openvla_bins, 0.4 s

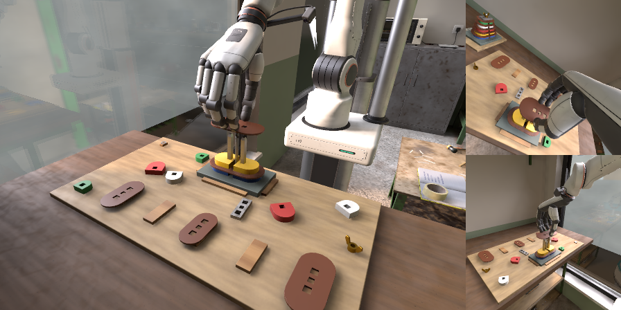R 12 -82 605, -2 89 46, -54 38 -76, 42, tips 20 34 176, 30 95 178, 6 100 177, -18 92 173, -40 96 155. Base. Camera 380, 1 -88 -47

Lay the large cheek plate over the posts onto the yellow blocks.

128 141 135 128 128 128 50 128 128 128 128 128 128 128 128 128 128 128 128 128 128 128 128 128 128
